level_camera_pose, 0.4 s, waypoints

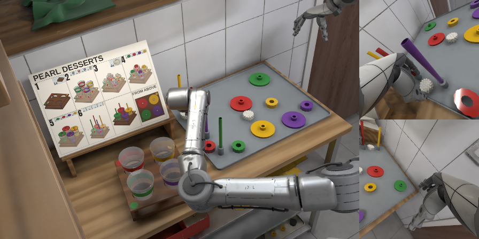R 456 865 1378, 0 100 0, -80 0 60, 104, tips 9 -10 133, 25 112 135, 6 113 135, -11 113 131. L -25 1053 1116, 0 100 0, -28 0 -96, 36, tips 13 -14 134, 17 -87 135, 6 -48 80, -11 -43 71. Base. Camera 1112, -5 68 73, 100 8 0
R614716594500600500420500560104t500500500i500500500m500500500r500500500 L494763529500600500472500404036t500500500i500500500m500500500r500500500 B500500500

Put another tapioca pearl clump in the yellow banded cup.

L493770529t500499500r500500499
